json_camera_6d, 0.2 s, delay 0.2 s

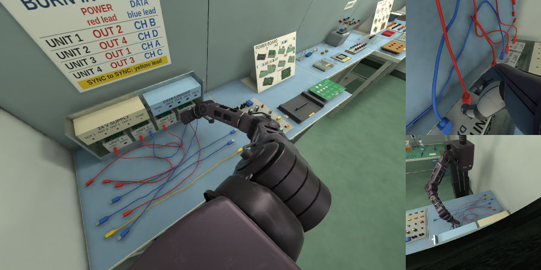R -95 -96 794, -25 -22 94, -81 58 -8, 15, tips 13 20 104, 13 59 106, 5 36 62, -9 34 54, -18 33 49. Base. Head -45 55. Camera 1524, 0 -57 -82
{"arm": {"position": [-0.095, -0.096, 0.794], "rotation": [0.529, 0.782, 0.329, -0.810, 0.581, -0.081], "gripper": 0.015, "thumb": [0.013, 0.020, 0.104], "index": [0.013, 0.059, 0.106], "middle": [0.005, 0.036, 0.062], "ring": [-0.009, 0.034, 0.054], "little": [-0.018, 0.033, 0.049]}, "base": [0.000, 0.000, 0.000], "head": [-0.784, 0.961]}

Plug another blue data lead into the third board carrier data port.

{"arm": {"position": [-0.062, -0.078, 0.762], "rotation": [0.391, 0.877, 0.277, -0.912, 0.410, -0.011], "gripper": 0.015, "thumb": [0.013, 0.020, 0.104], "index": [0.012, 0.059, 0.106], "middle": [0.005, 0.036, 0.063], "ring": [-0.009, 0.033, 0.056], "little": [-0.018, 0.033, 0.049]}, "base": [0.000, 0.000, 0.000], "head": [-0.782, 0.961]}
